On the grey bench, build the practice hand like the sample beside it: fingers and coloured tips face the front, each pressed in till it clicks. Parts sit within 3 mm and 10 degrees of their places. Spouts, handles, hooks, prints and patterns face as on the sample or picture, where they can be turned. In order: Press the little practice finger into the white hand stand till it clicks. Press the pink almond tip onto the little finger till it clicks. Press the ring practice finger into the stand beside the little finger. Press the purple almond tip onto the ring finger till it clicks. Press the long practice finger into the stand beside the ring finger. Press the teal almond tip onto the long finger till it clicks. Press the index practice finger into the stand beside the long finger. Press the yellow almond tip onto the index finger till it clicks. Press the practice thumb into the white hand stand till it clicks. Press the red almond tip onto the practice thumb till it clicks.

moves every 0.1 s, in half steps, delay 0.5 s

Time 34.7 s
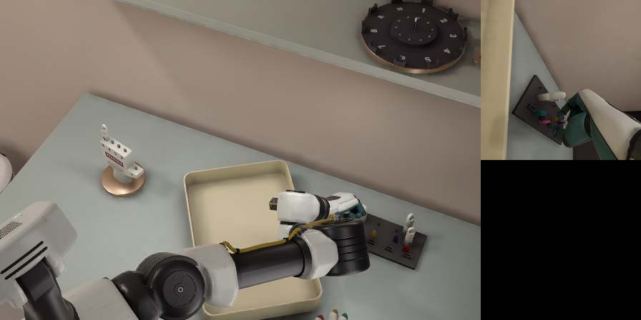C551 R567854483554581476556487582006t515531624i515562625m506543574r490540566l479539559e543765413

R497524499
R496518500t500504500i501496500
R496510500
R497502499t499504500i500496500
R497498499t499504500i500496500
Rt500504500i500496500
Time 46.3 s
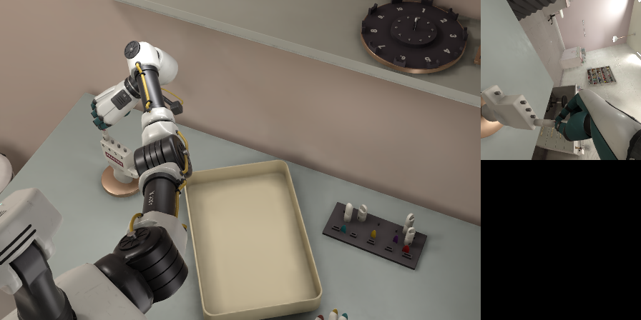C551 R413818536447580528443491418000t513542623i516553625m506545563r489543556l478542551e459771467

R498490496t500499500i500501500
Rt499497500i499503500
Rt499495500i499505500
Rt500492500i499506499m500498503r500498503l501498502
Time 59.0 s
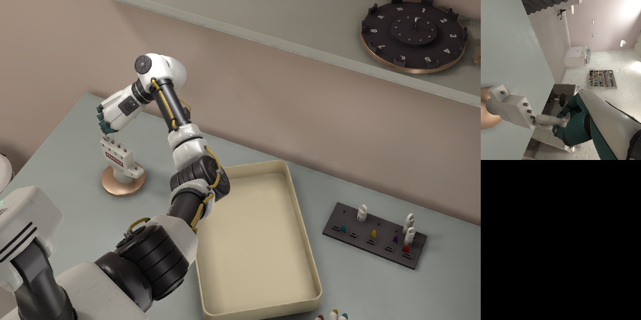C551 R417815533444573538444501417003t515534624i516559626m507545562r490543556l478542551e478781461

hold
R501498497503500501500
R501500497
R501504497
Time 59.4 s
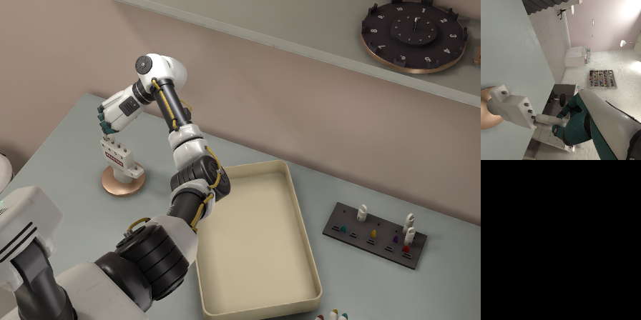C551 R417815533444573538444501417004t516533625i516559626m507545562r490543556l478542551e478781461

R501506497
R500508496
R500508496
R500508496
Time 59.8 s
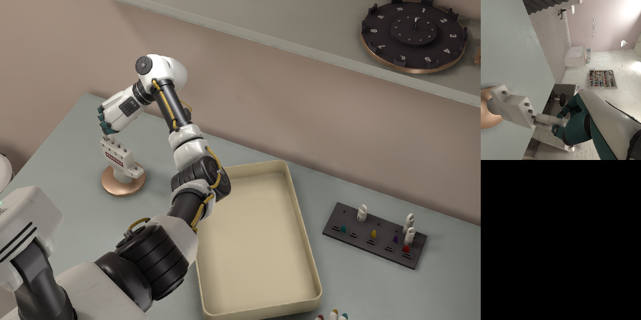C551 R417816533444573539444501417004t516533625i516559626m507545562r490543556l478542551e478782460

R500508496
R498504496t501513496
hold
R500496496
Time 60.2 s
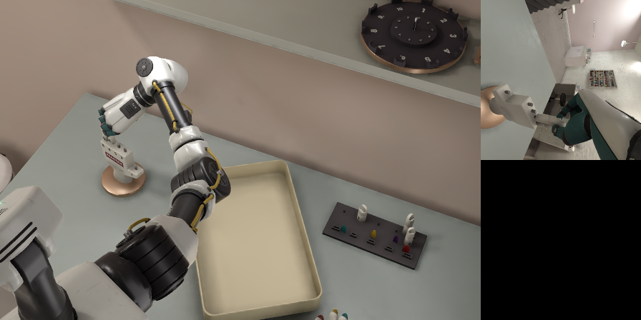C551 R418817533444573539444501417004t516533625i516559626m507545562r490543556l478542551e478782460

hold
R501496497
hold
hold
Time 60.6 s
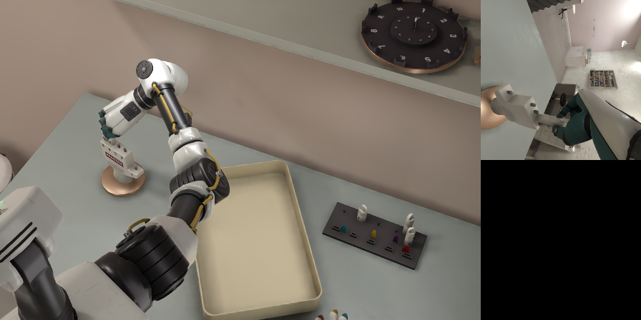C551 R417819533443573539444501417003t515534624i516559626m507545562r490543556l478542551e477783460

hold
R500500496t502516495i502484495m500500501r500500501
R500506496t504526490i505475489m500500502r500499501
R500510496t505533484i507468483m500500501
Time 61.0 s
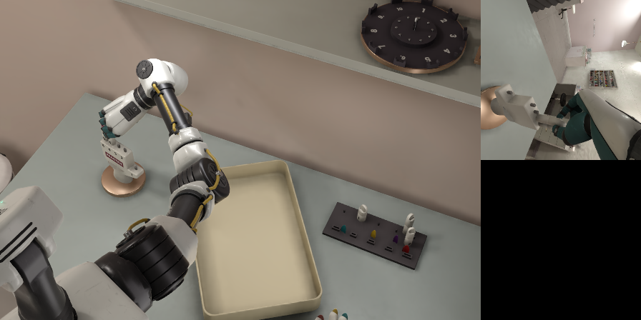C551 R417819533444573539444501417003t515534624i516559626m507545562r490543556l478542551e477783460

R500514496
R501518497t506533484i507467482r500501499
R501520497
R501520497i507468483m500500499
Rt506534485
R498520496
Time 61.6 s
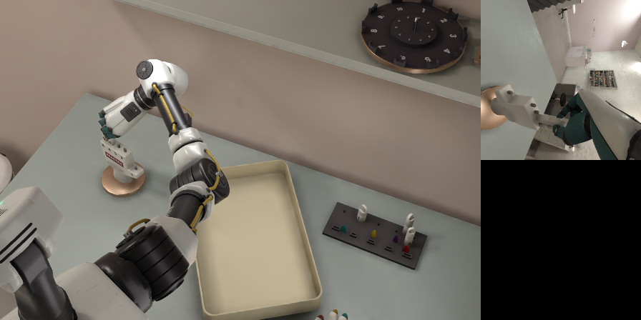C551 R417819533443572539444501417002t514534624i516558626m507545564r490543557l478542551e477783460

hold
hold
R498508496499500498500t503518494i503483493
R498498496500500500500t501500500i500499500
